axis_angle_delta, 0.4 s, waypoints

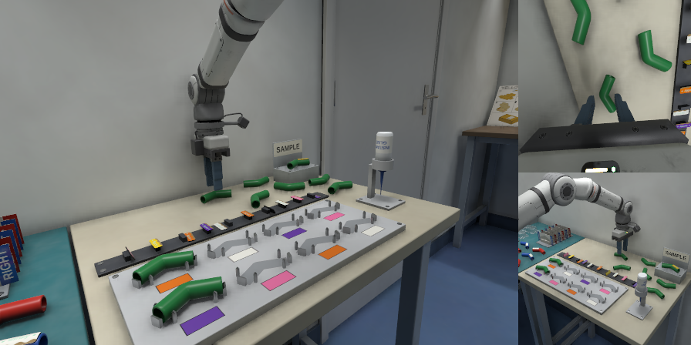R 778 84 41, 0 0 -100, -99 -15 0, 36. Camera 113 238 235, 89 -37 -25, -39 -92 -4

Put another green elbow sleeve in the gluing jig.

position: 0.0 0.0 -2.3
